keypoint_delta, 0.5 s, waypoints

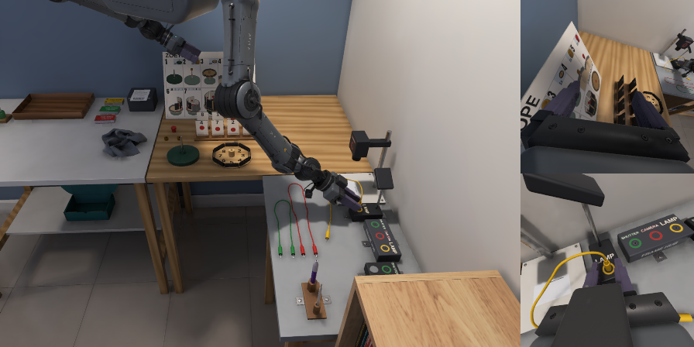R 331 838 916, 82 56 -13, -15 0 -99, 27. L -262 603 1572, 85 52 -3, 3 -10 -99, 94. Base. Camera 897, 1 62 79, 100 -2 0

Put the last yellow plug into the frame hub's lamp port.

R468470517468535441481484445 L500500500 B500500500
